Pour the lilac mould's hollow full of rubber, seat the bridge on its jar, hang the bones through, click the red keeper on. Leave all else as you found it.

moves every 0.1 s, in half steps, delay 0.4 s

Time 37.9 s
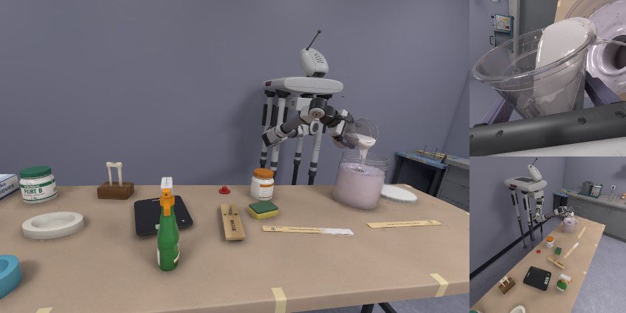C516 R636537479587548515463581455097e556554542

R501498497508500503500
R499498498
hold
hold
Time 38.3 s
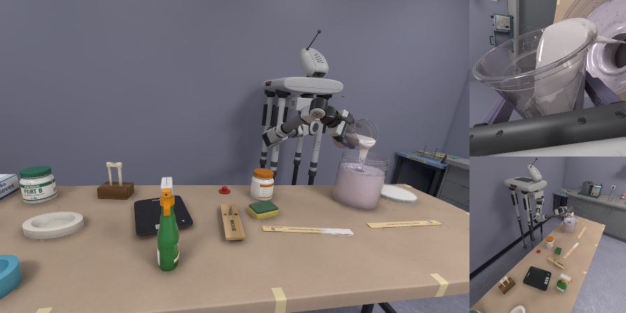C516 R636537479586548517463582457097e556554541

hold
hold
R500498500502500499500
R500498500504500500500
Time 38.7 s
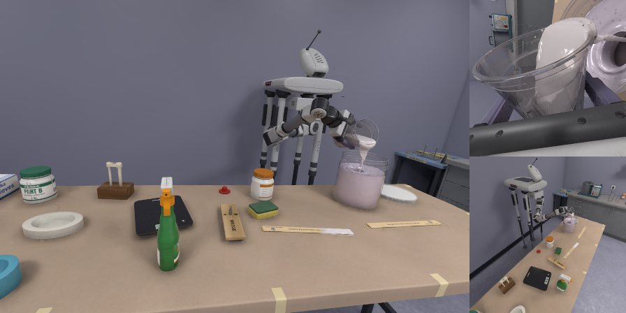C516 R636537478585549518461583459097e557552540

hold
R498498501504500500500
hold
hold
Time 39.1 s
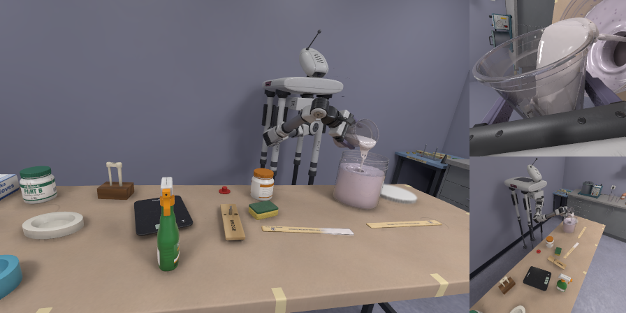C516 R636537478585549518461583460097e557552540

hold
hold
hold
hold
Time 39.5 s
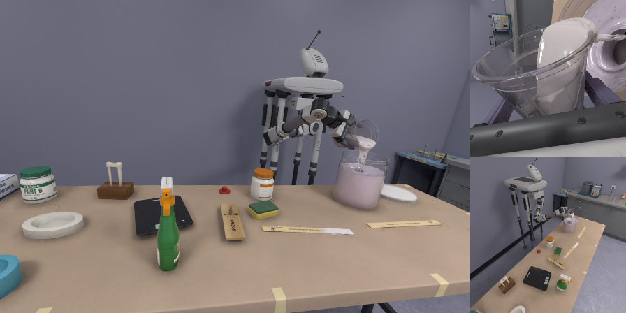C516 R636537478585549520461584462097e557552540

hold
hold
hold
hold
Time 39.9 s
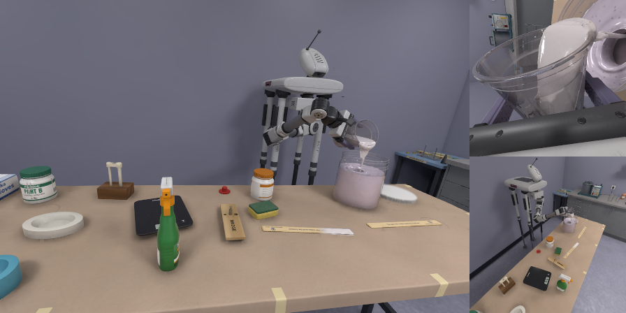C516 R636537478585549520461584462097e557552540

hold
R500498500503500501500
hold
hold
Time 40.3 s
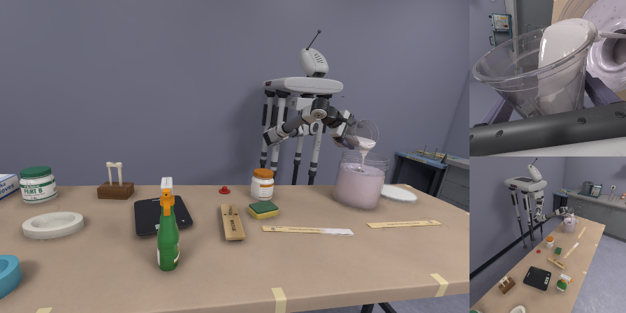C516 R636537478585548520461584462097e557552540

hold
hold
hold
R500498500502500499500
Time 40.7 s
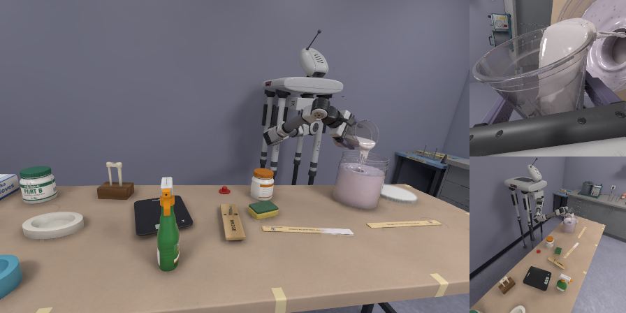C516 R636537478585549520460584463097e557552540

hold
hold
hold
hold
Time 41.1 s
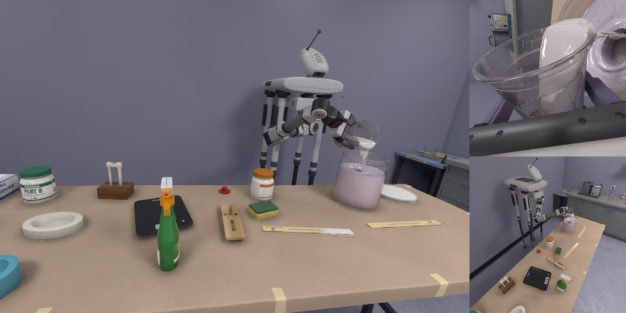C516 R636537478585549520460584463097e557552540

R498498501503500501500
hold
R500498500503500501500
R500498500
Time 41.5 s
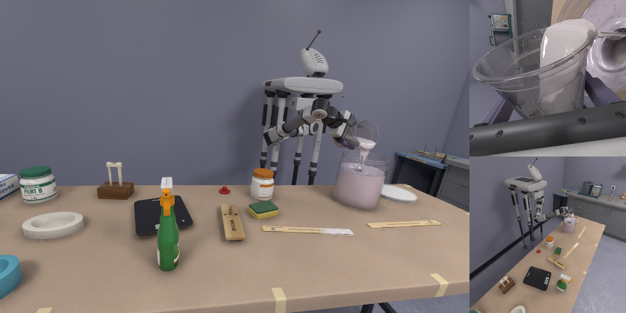C516 R636538478585549520461584463097e557552540

hold
hold
hold
hold
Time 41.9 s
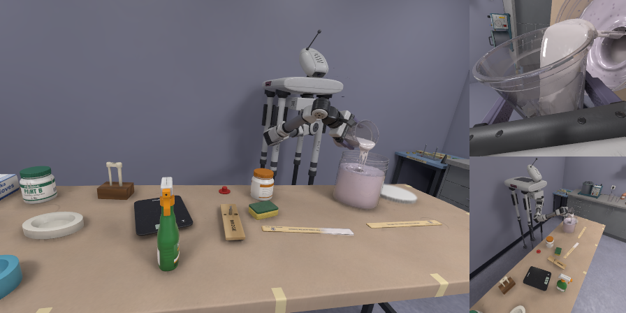C516 R636538478585549521460584464097e557551540

hold
hold
hold
hold
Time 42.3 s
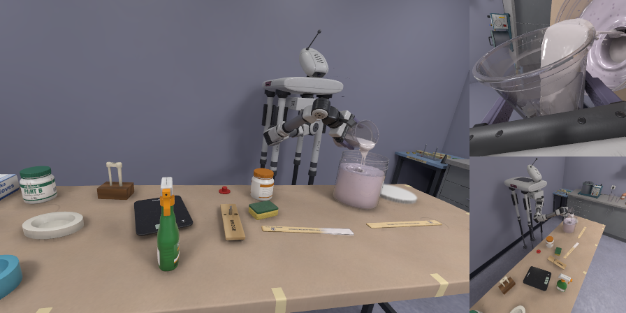C516 R636538478585549521460584464097e557551539

hold
hold
hold
hold
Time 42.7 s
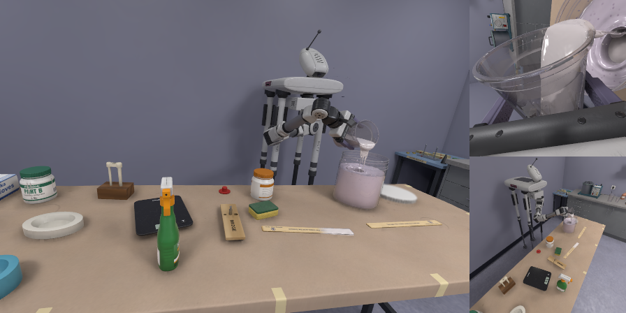C516 R636538478585549521460584464097e557551539

R500498500502500499500
hold
hold
hold
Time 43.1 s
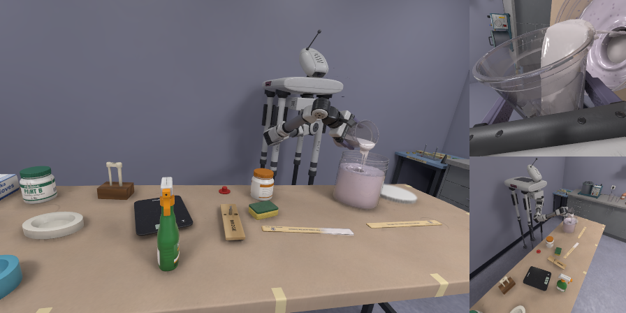C516 R636538478585549521460584464097e557551539

hold
hold
hold
R500494504490500497500
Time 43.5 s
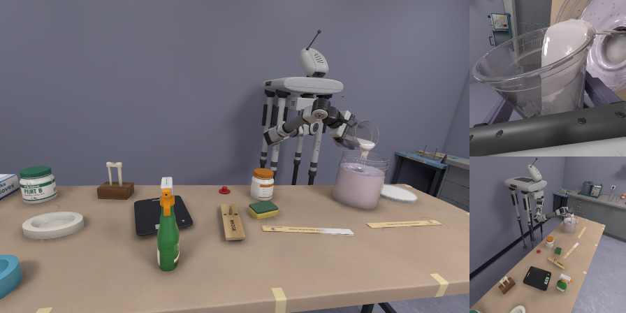C516 R636538478585549521460585465097e558551539

R499490509478500494500
R499488513472500489500
R499490513472500489500
R501490513472500489500
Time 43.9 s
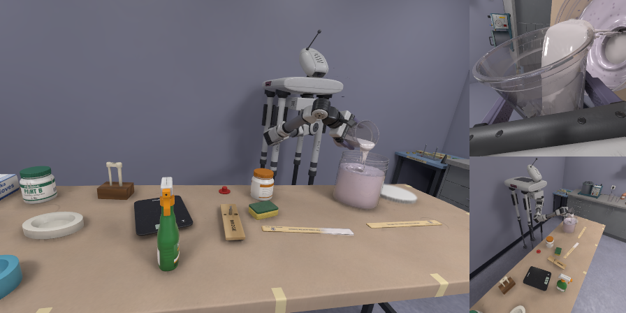C516 R636538478585549521460585465097e558551539

R502488510472500489500
R502482506472500489500
R503478501472500489500
R504482499480500493500
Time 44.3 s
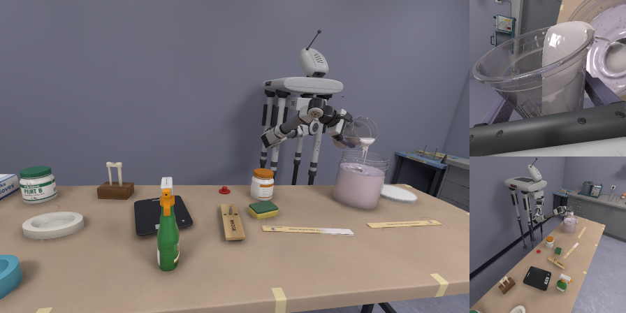C516 R636536480588546512465579449097e555556543

R502488499490500495500
R502494499497500497500
R500494500497500497500
R500494500495500498500
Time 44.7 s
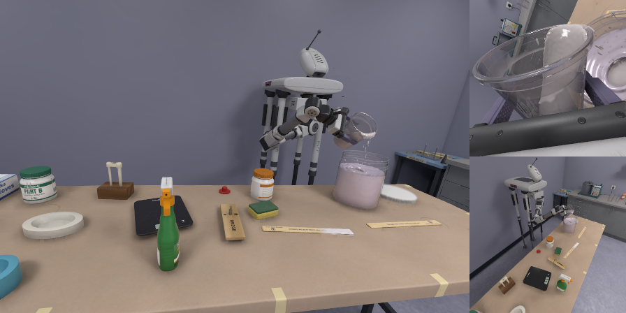C516 R637532481591541502471569434097e554561546

R500492500
R500492500496500500500
R500492500
R501496502497500499500
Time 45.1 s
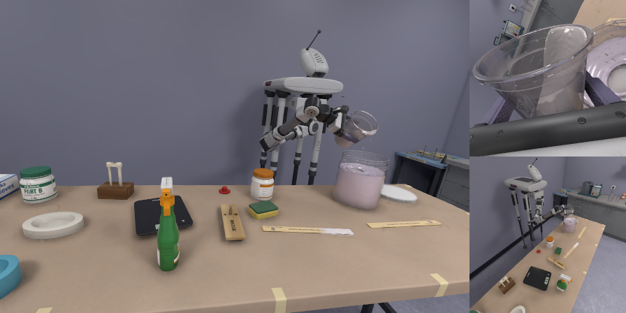C516 R637531481592539501472567431097e554562546

hold
R500498500
hold
hold
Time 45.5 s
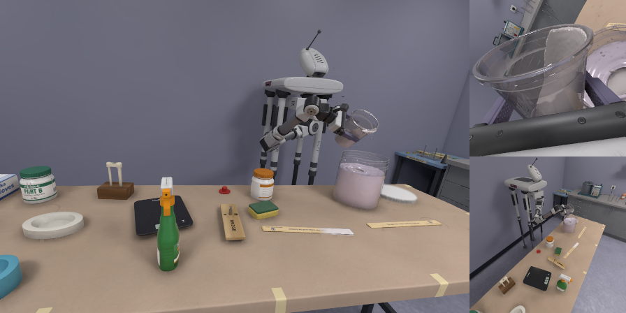C516 R637530481592539500472565429097e554562546

hold
hold
hold
hold
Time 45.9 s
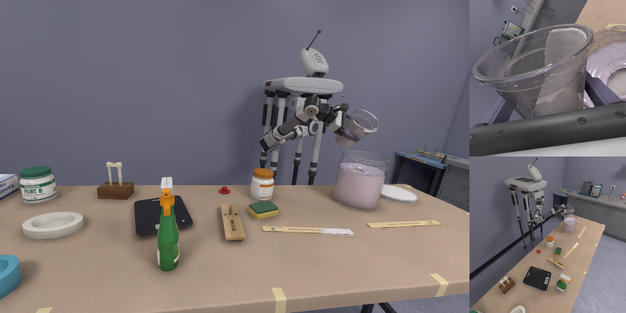C516 R637530481592539499472565429097e554562546

hold
hold
hold
hold
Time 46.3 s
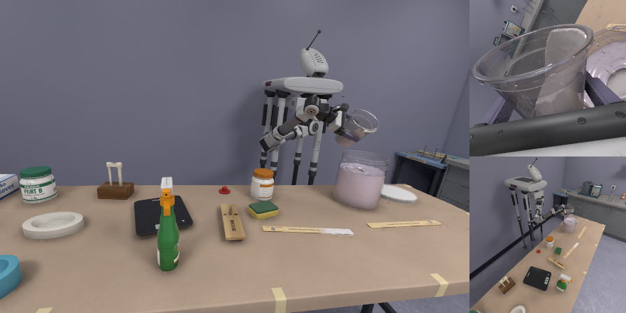C516 R637530481592539500472565429097e554562546

hold
hold
R493510505515500505500
R488522509530500510500
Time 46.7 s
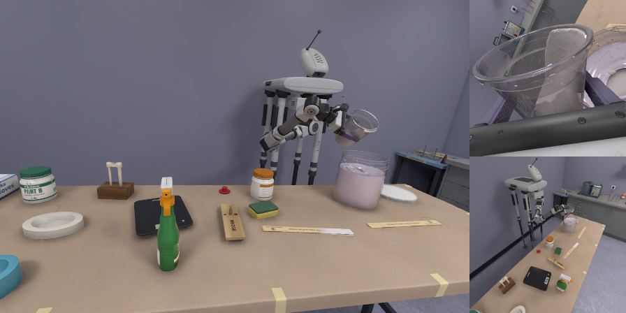C516 R637530481592539500472565429097e554562546

R484522508535500512500
R485516506535500512500
R488510503535500512500
R492508501537500511500
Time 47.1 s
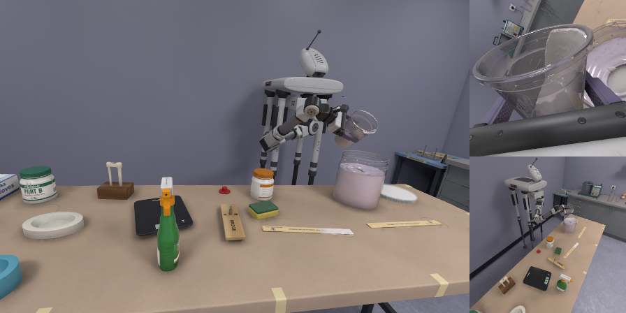C516 R637532481591541502471568433097e554562546

R494506496535500512500
R498504494530500512500
R500502496520500507500
hold
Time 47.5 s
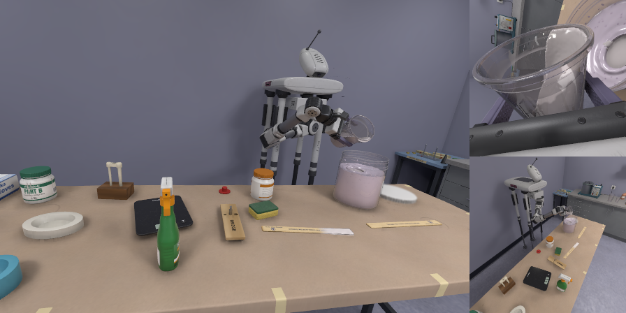C516 R634535482587547513465580452097e554557545

hold
hold
hold
R498498501503500501500
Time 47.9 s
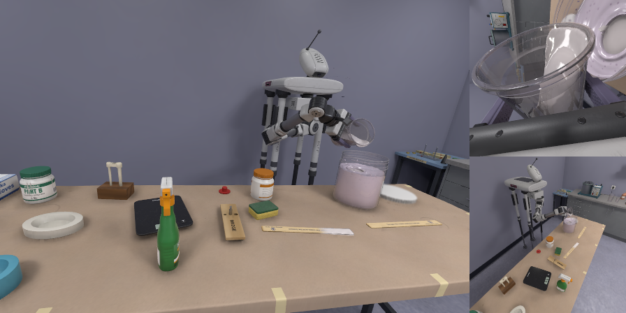C516 R633537481584549522459585467097e555551542

hold
R500498500499500498500
R501494504485500495500
R501492508472500489500
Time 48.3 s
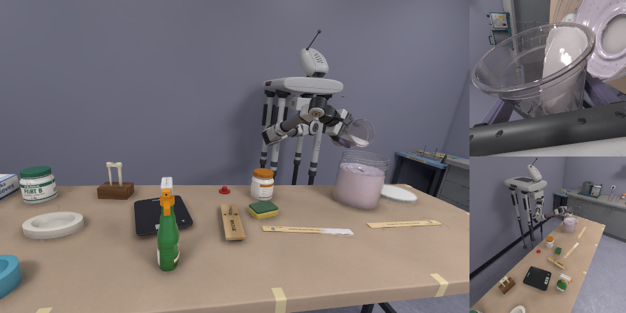C516 R633537481584549522459585467097e555551542

R500488511465500488500
R499486509464500486500
R500480506463500487500
R501476504464500486500
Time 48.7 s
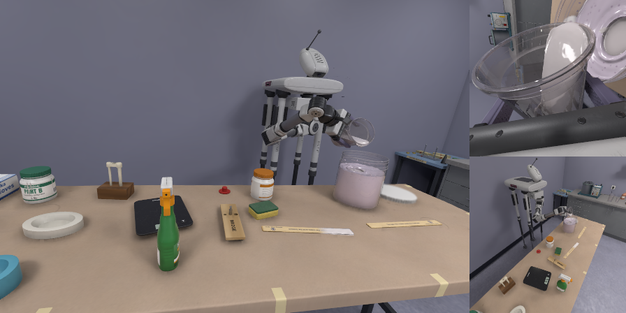C516 R634536482585549519460583462097e555552542

R503478501472500489500
R504484499482498492500
R504486499487498494500
R502488499490500495500
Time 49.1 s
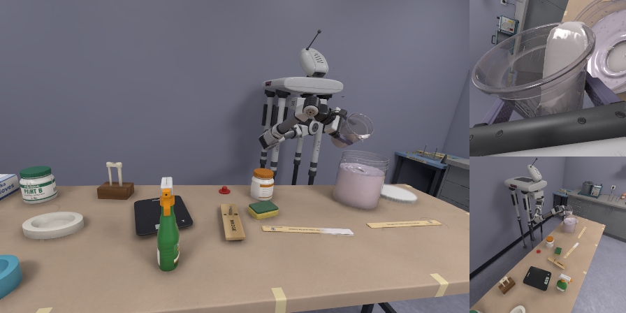C516 R634533483590544506468574441097e553558547

R500490500492500497500
R500492500495500498500
hold
hold
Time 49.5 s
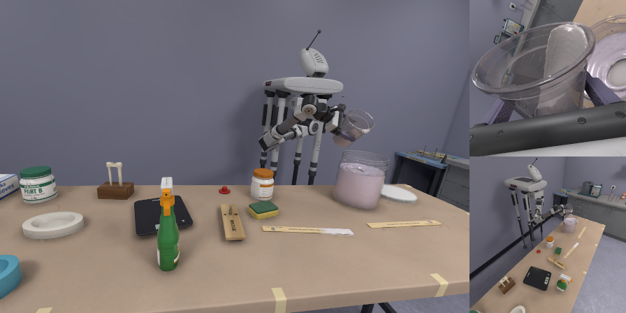C516 R634530483592540501472567431097e553562548

hold
hold
R499494503492496501500
R498490505481492501500
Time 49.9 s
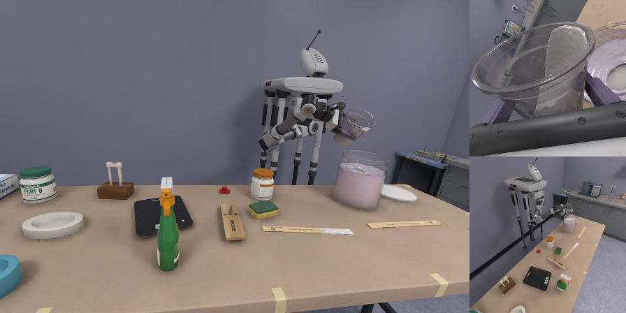C516 R635529483592539500473564429097e553562548

R497488508471490503500
R492490512465490503500
R485496523462490502500e492516518
R476504533461492500500e487530533
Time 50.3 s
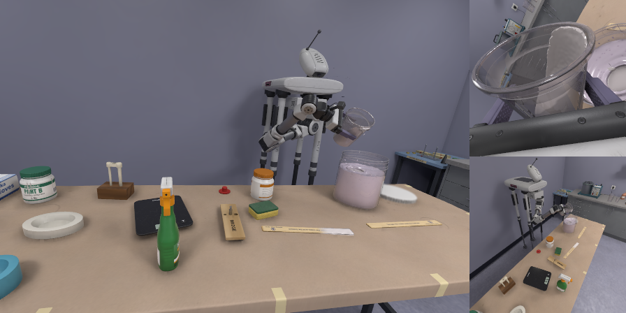C516 R634529483592539500474561426097e553562548

R470508540463496499500
R468504538466504501500
R477486524477516501500
R486470503487528501500
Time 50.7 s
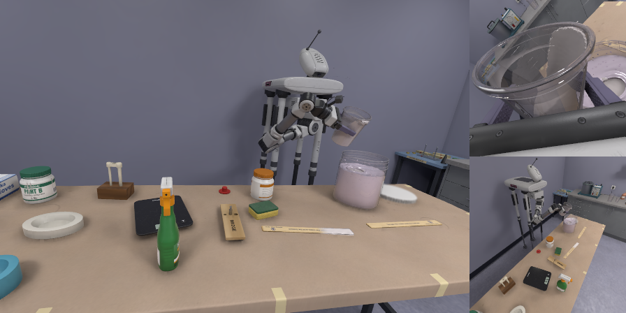C516 R632528486591540496478540411096e553564549

R490470480494536500500
R486478465494540500500
R481490452496540501500
R477494447496540501500
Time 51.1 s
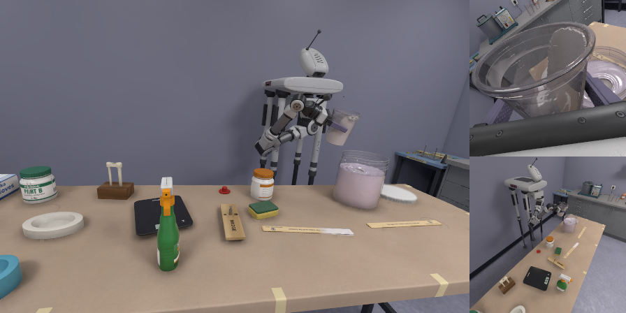C516 R627527492591538482472521406096e550571558

R476498445496540501506
R477498447496540501500
R477498447498540501500
R474498446498540501500
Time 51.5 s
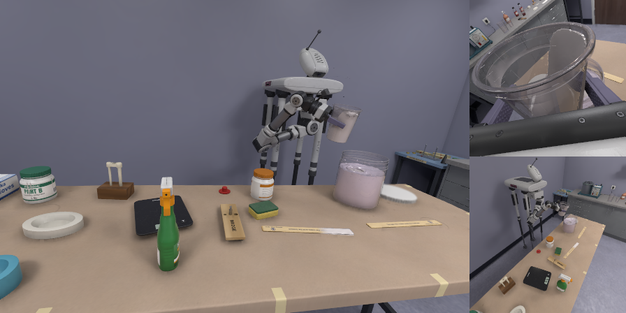C516 R624523484581538457447517417096e546567562

R474498446497540503500
R475498447497540503500
R473498448496540501500
R473498448496540501500
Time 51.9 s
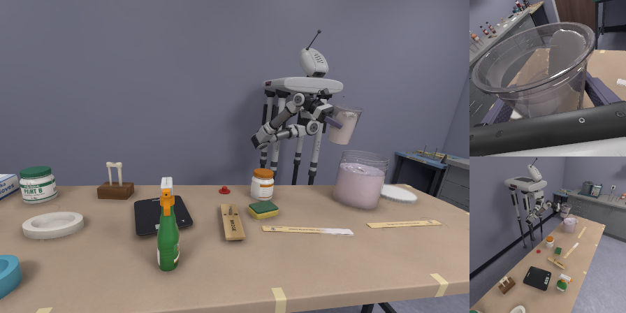C516 R619523473566538435426515434096e544563565

R473498448496540501500
R474496450497540503500
R474498450497540503500
R472498451496540501500
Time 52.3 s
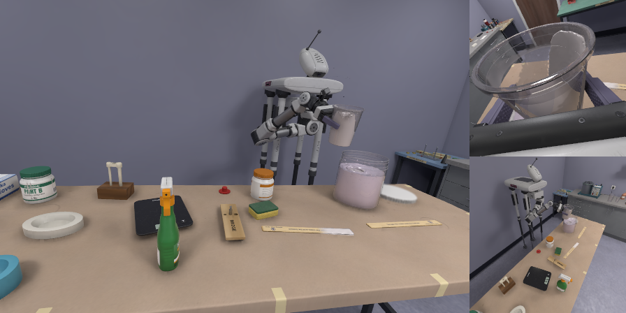C516 R614523462544537418410512457096e543557565

R472500451496540501500
R473502453497540503500
R474504455497540503500
R472506457499540503500
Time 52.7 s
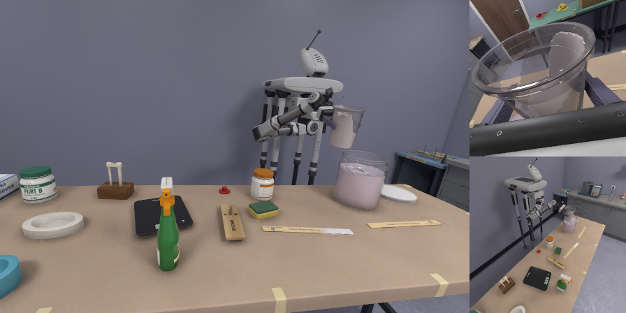C516 R609523452519536409402509483096e544551560

R473508459499540503500
R476510460499540503500
R476510460497540503500
R476512460497542503500e539466452
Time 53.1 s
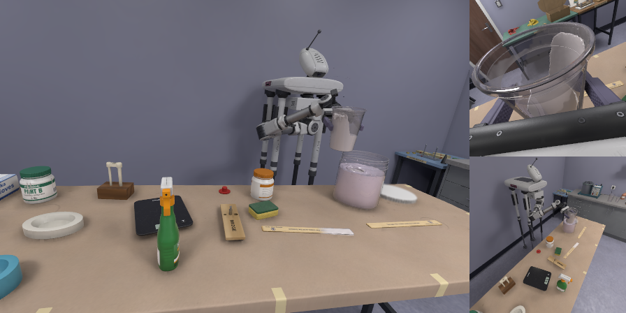C516 R603524442493534406401507510096e548547552

R476514462499542503500e541446456
R477514464499540503500e541428462
R476516466500540504500e544426465
R477520468501540504500e556428461
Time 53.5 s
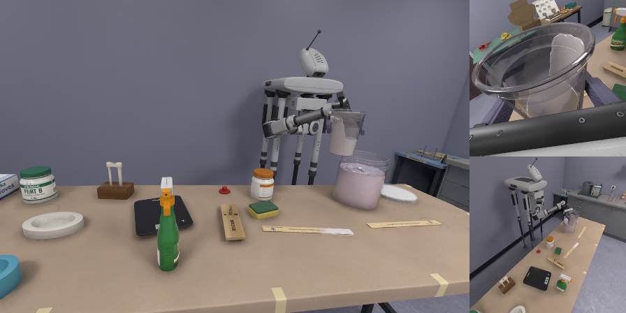C516 R598527434466532412407505537096e555543542

R479522468501540504500e562440461
R479522469501540502500e571450457
R479524469501540502500e579460456
R482522471501538504500e586470456
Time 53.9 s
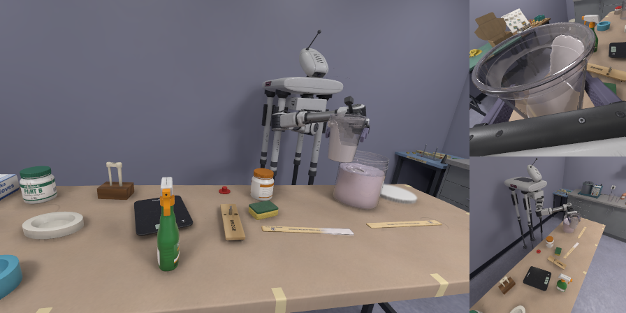C516 R593530426442530425421503562096e563530534

R485520474501534504500e583484459
R488516481501528502500e569492468
R492508490500516500500e543496479
Re516498492
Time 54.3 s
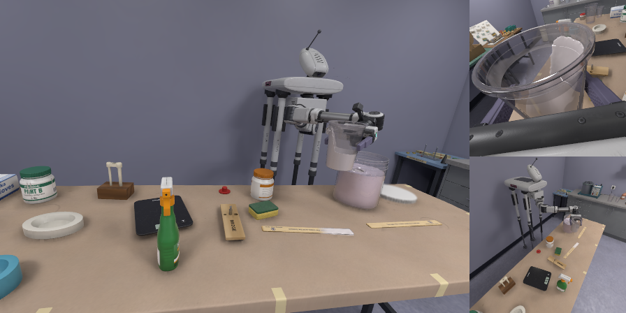C516 R589536419422529444442501581096e577520525

hold
R501500502499500503500
hold
hold
